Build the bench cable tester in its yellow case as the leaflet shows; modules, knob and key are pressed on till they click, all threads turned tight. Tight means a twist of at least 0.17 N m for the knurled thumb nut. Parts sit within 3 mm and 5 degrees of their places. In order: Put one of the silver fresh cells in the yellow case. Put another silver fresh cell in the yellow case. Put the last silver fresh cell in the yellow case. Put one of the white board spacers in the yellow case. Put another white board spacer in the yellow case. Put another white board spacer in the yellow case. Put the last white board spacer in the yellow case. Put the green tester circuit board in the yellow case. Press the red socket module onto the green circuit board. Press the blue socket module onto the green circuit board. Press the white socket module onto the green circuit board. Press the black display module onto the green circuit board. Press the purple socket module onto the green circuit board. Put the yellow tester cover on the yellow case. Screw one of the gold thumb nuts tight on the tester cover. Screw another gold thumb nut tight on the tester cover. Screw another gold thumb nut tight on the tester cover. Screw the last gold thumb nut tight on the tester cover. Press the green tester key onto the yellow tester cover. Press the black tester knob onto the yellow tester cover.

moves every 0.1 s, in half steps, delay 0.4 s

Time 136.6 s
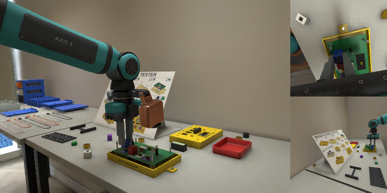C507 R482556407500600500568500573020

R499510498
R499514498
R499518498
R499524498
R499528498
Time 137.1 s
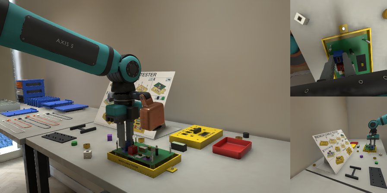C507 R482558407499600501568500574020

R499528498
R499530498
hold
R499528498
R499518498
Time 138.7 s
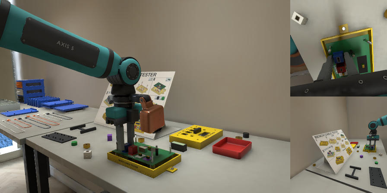C507 R482560407500600500568500574024

R497478499
R496470499
R487466500500502500509
R464466506500510500500
R438470511500522500500
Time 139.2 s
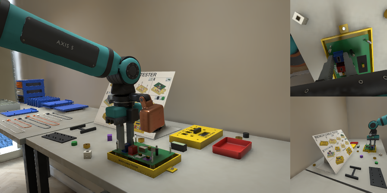C507 R482558407500600500568500574024

R422478513500542500500
R422486513500560500500
R436494510500574500500
R448498508500578500500
R444502509501578502500
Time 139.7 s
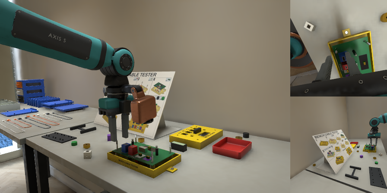C507 R473552409500600500576500566033

R430508512501572502500
R420522513501556502500
R424536512500538500500
R448540510
R474536505500508500500
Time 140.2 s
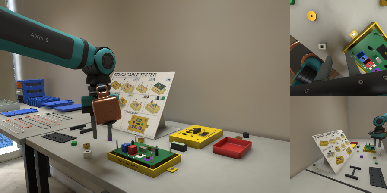C507 R460552411500600500599500516033

R492522501
hold
hold
hold
R499510498
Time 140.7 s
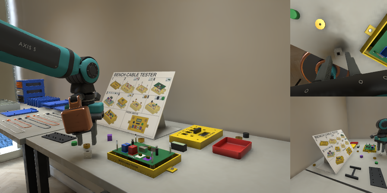C507 R450559413501600500600499499033

R499522498
R499534498
R499534498
R499526498
R499512498501500502476
hold
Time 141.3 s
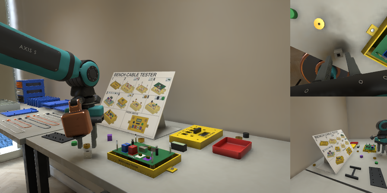C507 R450562413500600500600500499033

hold
hold
R497496499
R497488499
R497478499
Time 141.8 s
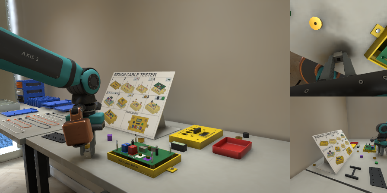C507 R450566413500600500600500499021

R501464497
R507452495
R528436488500496500500
R550424480499492498500
R580430470499476498500
R597448464499460498500
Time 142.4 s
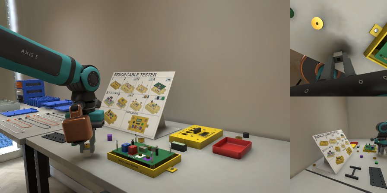C507 R450562413500600500600500499020

R591470464500446500500
R574486470499440498500
R559494475499436498500
R555500476499434498500
R571504473499436498500
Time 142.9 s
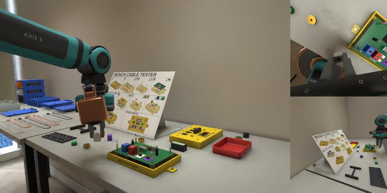C507 R466549407499600500598501519020

R588508467499438498500
R596518464499450498500
R585528466500464500500
R557536476500480500500
R529534486
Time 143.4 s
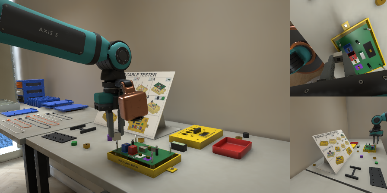C507 R479549403499600500582500558020

R509522495
hold
hold
hold
R499504498
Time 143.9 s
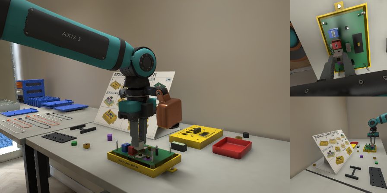C507 R493556397499600500567501574020

R499508498
R499510498502500499500
R499508498
R499508498
R497510499
R497514499
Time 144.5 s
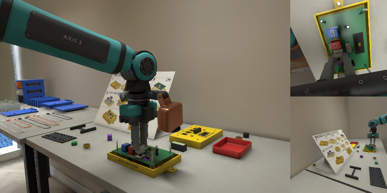C507 R493557397499600500567500574020

R497520499
R497524499
R497528499
R497528499
R497532499
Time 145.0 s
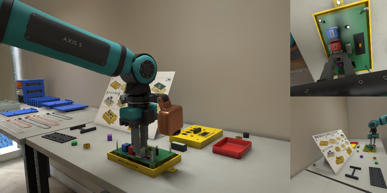C507 R493558397500600501567499574020

hold
R497530499
R497520499
R497512499
R497508499
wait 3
R497504499
R497500499501500502510
R497498499500500500504
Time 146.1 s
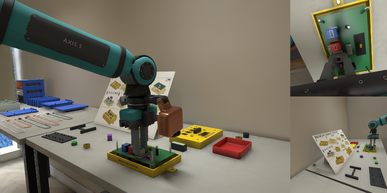C507 R493559397500600501567499574020

hold
R500498500500500500500
R499496498
R499486498
R500476500
R501466502
R509462507500500500509
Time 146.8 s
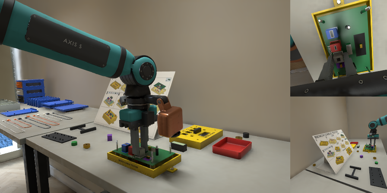C507 R493559397500600500567500574024

R530462525
R555466548
R583476573
R603488587
R612498594
